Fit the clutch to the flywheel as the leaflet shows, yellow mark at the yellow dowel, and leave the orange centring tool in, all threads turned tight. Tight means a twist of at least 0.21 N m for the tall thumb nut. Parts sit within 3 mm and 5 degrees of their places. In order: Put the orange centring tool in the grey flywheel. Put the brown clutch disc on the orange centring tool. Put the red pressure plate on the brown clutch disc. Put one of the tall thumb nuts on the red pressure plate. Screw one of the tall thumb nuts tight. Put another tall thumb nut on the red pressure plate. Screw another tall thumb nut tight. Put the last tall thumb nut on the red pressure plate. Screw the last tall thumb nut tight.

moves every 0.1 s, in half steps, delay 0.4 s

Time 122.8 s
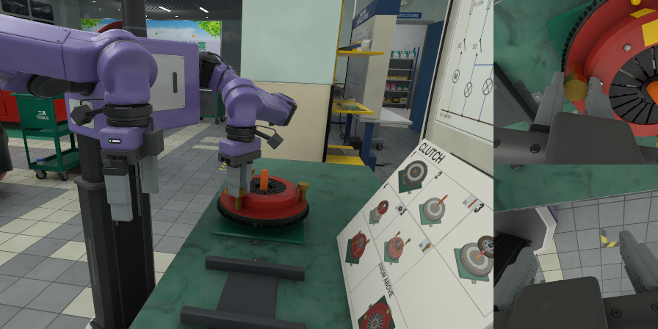C517 R457554367502600500490500400094e374487355 L498572423500600500574500567026e527531500

L503502500500614500500
L503502500500558500512
L503502500500478500500
L500502500500412500500e516472502
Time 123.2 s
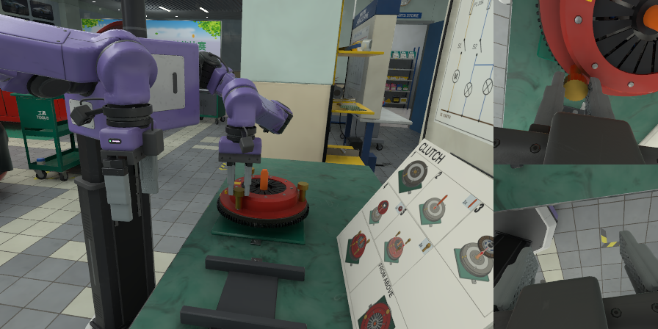C517 R457554367502600500490500400094e374487355 L498572423500600500599500487026e524537500

L499500501500366500500
L499498501500344500500e523458503
L500498500500336500500
L500498500500334500500e518460502
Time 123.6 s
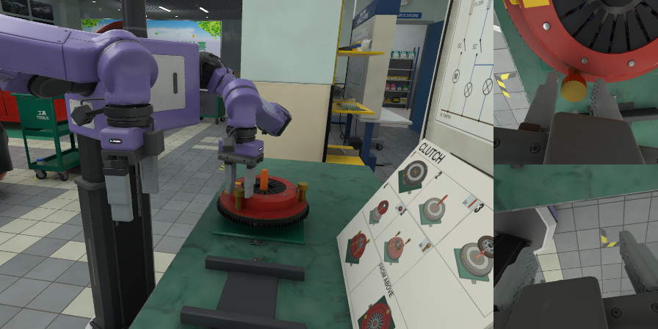C517 R457554367502600500490500400094e374487355 L498572423500600500590500456038e523539500

L500500500500332500500
L500500500500332500500e516458502
L500500500500332500500e514458500
L500500500500332500500
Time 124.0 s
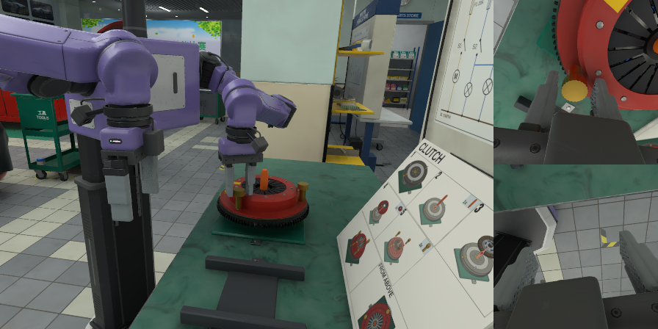C517 R457554367502600500490500400094e374487355 L498572423500600500592500539038e526532500

L500500500500332500500e513458499
L500500500500332500500
L500498500500332500500e510458499
L500498500500332500500e507458496
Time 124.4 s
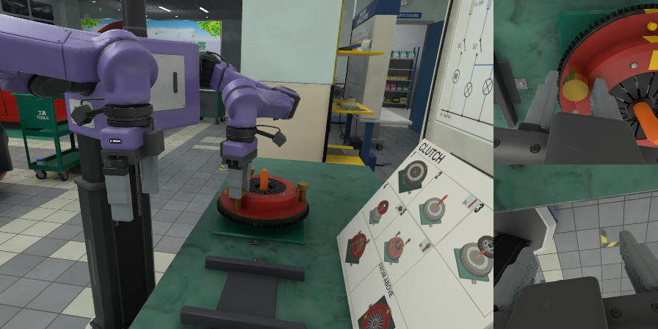C517 R457554367502600500490500400094e374487355 L498572423500600500526500596038e529525500

L500498500500334500500
L500500500500334500500e506458497
L500500500500334500500
L500500500500332500500e504456499
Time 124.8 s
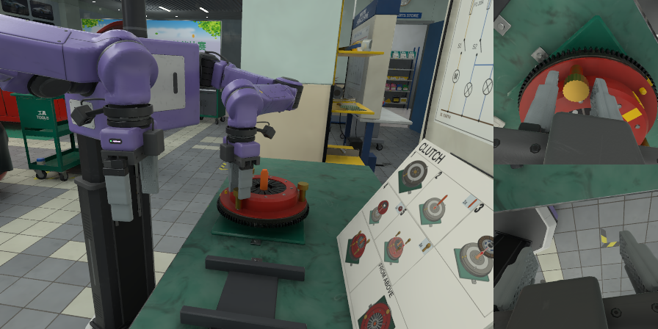C517 R457554367502600500490500400094e374487355 L498572423500600500441500581038e531518500

L500500500500332500500e503454497
L501500501499332501500e501460499
L500500503499332501500
L500498500499332501500e497452494
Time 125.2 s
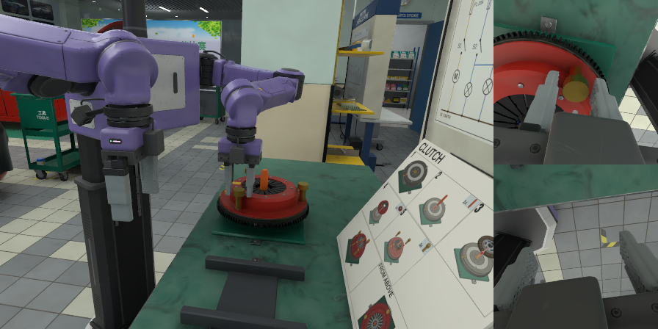C517 R457554367502600500490500400094e374487355 L498572423500600500400500505038e532512499

L500498500500332500500e496450493
L500498500500340500500e494458491
L500498500500382500500
L500500500500440500484
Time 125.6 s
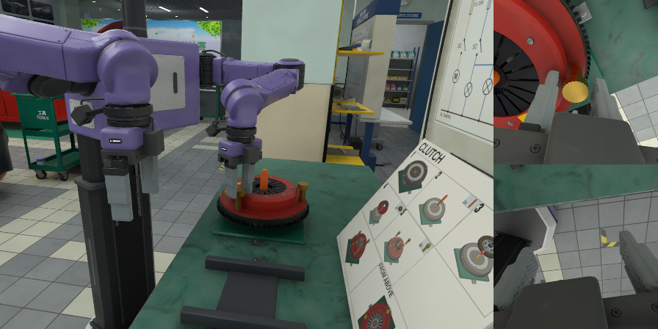C517 R457554367502600500490500400094e374487355 L498572423500600499434500425038e532504499

L500500500500520500500
L500500500500588500500e506528509
L500500500500634500500
L500500500500656500500e507550510
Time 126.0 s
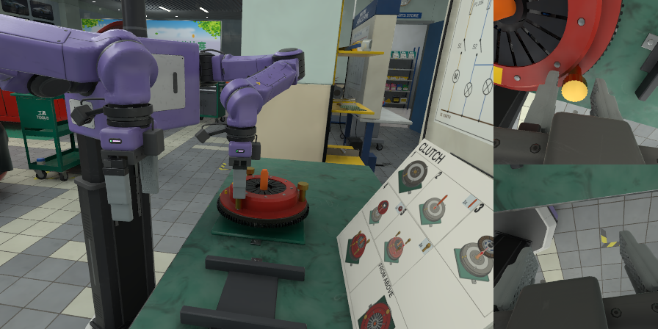C517 R457554367502600500490500400094e374487355 L498572423500600500506500400038e531497497

L500500500500664500494e504552510
L500500500500668500500e503552509
L500500500500668500500e500550506
L500500500500668500500e500548508
